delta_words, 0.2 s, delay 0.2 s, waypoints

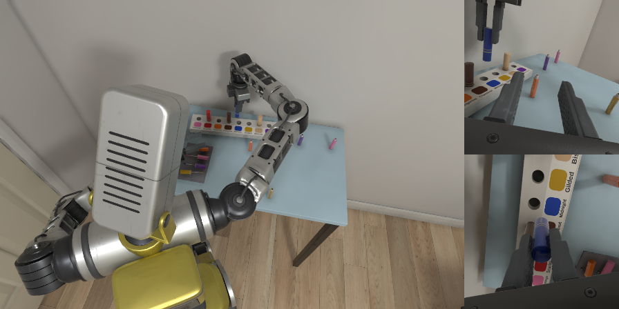R 51 856 791, -1 100 0, 28 0 -96, 18. L -89 849 617, 94 0 34, 34 0 -94, 40. Base. Camera 999, 3 84 55, 100 -3 0

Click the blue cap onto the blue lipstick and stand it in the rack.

R right 10 down 35 away 13 cw 8 close 18 L right 0 tipaway 0 B500500500
